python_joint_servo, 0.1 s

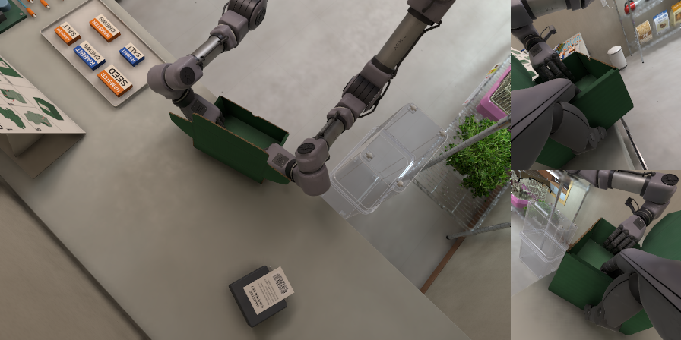R joints 41 -9 62 38 -106 -83, 556 -61 879, -9 11 -99, -18 98 12, 23, tips 15 30 123, 22 68 125, 5 69 125, -13 75 122, -32 67 109. L joints 30 2 79 49 -110 -72, 514 160 867, -13 -11 -99, 0 99 -11, 3, tips 17 -39 122, 21 -58 125, 5 -56 124, -11 -53 121, -30 -59 109. Torso joints 477. Base. Camera 938 244 1961, -31 -9 -95, -63 77 13
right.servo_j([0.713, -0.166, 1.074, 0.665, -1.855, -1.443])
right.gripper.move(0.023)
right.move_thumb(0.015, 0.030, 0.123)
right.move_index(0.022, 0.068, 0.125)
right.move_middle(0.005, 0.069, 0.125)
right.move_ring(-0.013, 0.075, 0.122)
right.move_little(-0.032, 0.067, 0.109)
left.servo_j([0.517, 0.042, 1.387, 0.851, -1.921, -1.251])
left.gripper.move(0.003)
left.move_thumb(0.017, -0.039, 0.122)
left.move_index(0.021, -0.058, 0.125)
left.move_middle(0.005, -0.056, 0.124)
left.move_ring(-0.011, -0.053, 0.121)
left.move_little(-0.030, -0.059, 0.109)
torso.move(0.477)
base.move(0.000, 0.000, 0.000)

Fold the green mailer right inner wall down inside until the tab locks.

right.servo_j([0.707, -0.161, 1.076, 0.661, -1.859, -1.444])
right.gripper.move(0.008)
right.move_thumb(0.016, 0.042, 0.120)
right.move_index(0.022, 0.059, 0.123)
right.move_middle(0.005, 0.063, 0.123)
right.move_ring(-0.013, 0.073, 0.122)
right.move_little(-0.031, 0.065, 0.109)
left.servo_j([0.501, 0.038, 1.385, 0.842, -1.913, -1.260])
left.gripper.move(0.000)
left.move_thumb(0.019, -0.067, 0.108)
left.move_index(0.020, -0.040, 0.117)
left.move_middle(0.005, -0.048, 0.120)
left.move_ring(-0.011, -0.050, 0.120)
left.move_little(-0.031, -0.058, 0.109)
torso.move(0.476)
